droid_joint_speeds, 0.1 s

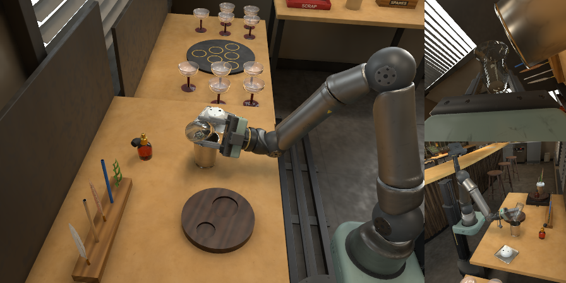R joints 57 21 28 133 138 78 -48, 561 -161 1031, 95 14 26, 15 54 -83, 53. Torso joints 376. Base. Camera 504 571 1653, 2 -74 -67, -100 -7 4

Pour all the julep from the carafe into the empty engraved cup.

[0.00, 0.00, 0.00, 0.00, 0.00, 0.00, 0.00, 0.61, 0.000, 0.000, 0.000, 0.00]
